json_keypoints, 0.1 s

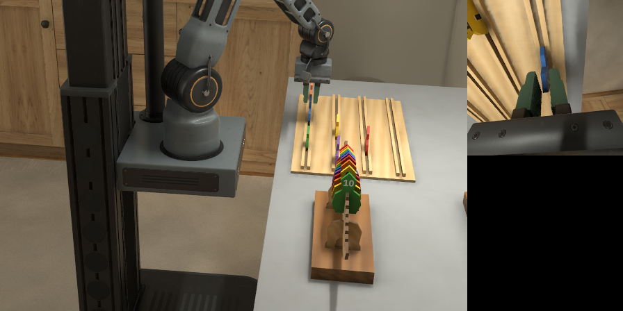R 351 248 88, 0 0 -100, -100 3 0, 15. Base. Camera 299 -1675 888, -7 89 -46, 100 9 2
{"arm": {"points": [351.1, 247.4, 208.4, 368.2, 247.4, 88.3, 333.0, 248.4, 88.4]}, "base": [0.0, 0.0, 0.000]}

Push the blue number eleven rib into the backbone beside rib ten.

{"arm": {"points": [351.3, 247.1, 208.9, 361.0, 247.7, 88.8, 340.8, 248.2, 88.9]}}
